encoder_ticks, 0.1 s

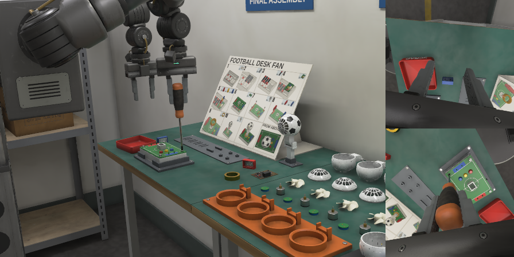R joints 115 4 -108 114 -65 17 125, 419 -32 196, -1 0 -100, -96 27 1, 29. L joints 114 47 -119 131 -71 5 80, 411 310 152, 0 0 -100, 100 0 0, 48. Torso joints 725. Base. Camera -32 -1339 469, 34 91 -25, 93 -37 -6
3358,2092,819,3345,1307,2242,3474,29,3343,2584,695,3534,1237,2105,2963,48,725,0,0,2048

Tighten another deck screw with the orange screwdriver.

3341,2099,836,3342,1285,2234,3809,21,3343,2584,695,3532,1237,2106,2962,48,725,0,0,2048
